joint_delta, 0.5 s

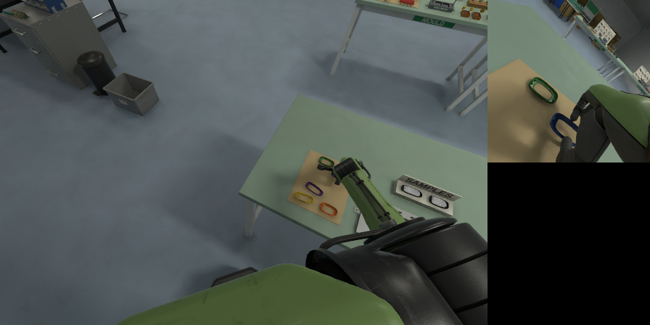R joints -4 36 75 -54 55, 404 -523 20, -10 -12 -99, 65 -76 3, 17, tips 17 24 107, 17 70 107, 6 44 67, -10 41 59. Torso joints 825. Base. Camera 117 -21 784, 52 -16 -84, -29 -96 0

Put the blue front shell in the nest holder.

R309620572597673485t500504499i501496499m500501498r500501498 B500500500
